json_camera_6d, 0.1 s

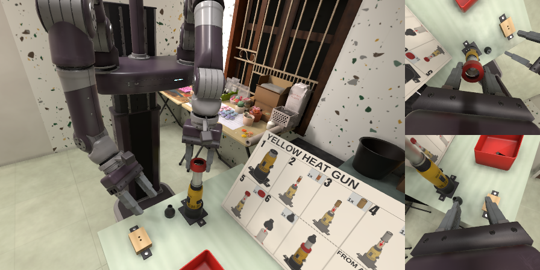R -161 186 559, 55 81 20, -36 45 -82, 57. L -11 81 554, -11 88 46, -98 -16 7, 45. Base. Camera 1363, 10 -85 -52
{"right": {"position": [-0.161, 0.186, 0.559], "rotation": [0.752, -0.380, -0.539, -0.358, 0.452, -0.817], "gripper": 0.057}, "left": {"position": [-0.011, 0.081, 0.554], "rotation": [-0.133, 0.441, -0.887, -0.985, -0.159, 0.068], "gripper": 0.045}, "base": [0.000, 0.000, 0.000]}

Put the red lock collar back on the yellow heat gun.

{"right": {"position": [-0.161, 0.186, 0.559], "rotation": [0.753, -0.379, -0.539, -0.358, 0.451, -0.817], "gripper": 0.057}, "left": {"position": [-0.011, 0.085, 0.556], "rotation": [-0.132, 0.441, -0.888, -0.985, -0.160, 0.067], "gripper": 0.035}, "base": [0.000, 0.000, 0.000]}
